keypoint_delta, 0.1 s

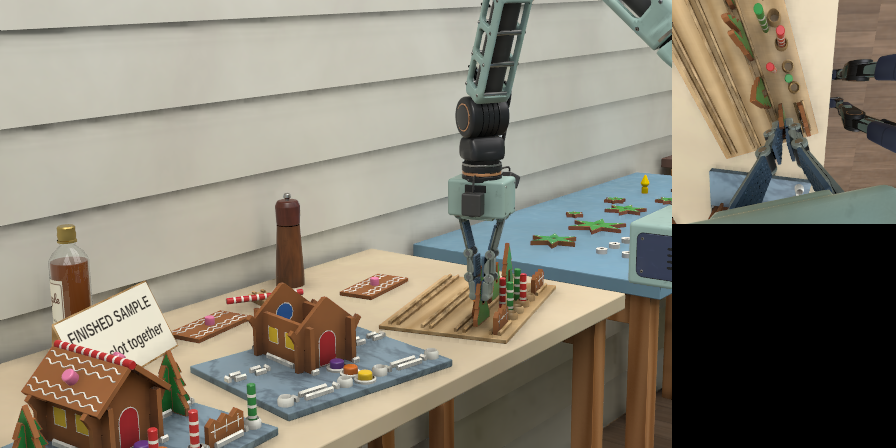R 225 476 1648, 0 100 0, 89 0 -46, 7. Base. Camera 549, -1 22 98, 100 3 0

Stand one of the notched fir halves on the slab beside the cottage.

R499468499496500500505500499 B500500500
